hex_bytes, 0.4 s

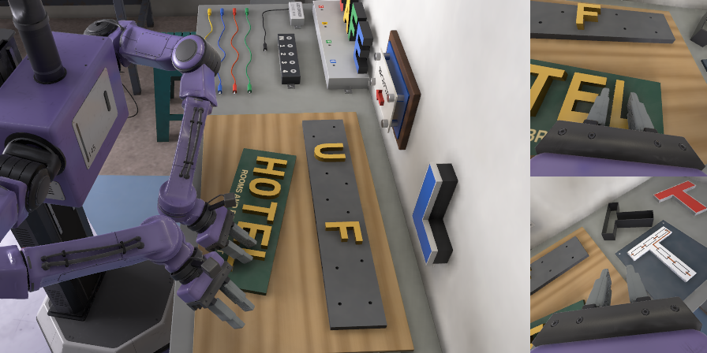R -39 909 488, 67 66 -33, -45 0 -90, 29. L -34 1019 709, 72 68 -14, -19 0 -98, 34. Camera 1063, 1 73 68, 100 -1 0

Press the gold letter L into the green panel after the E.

800800800800800800AE884B8027BD800800800A27
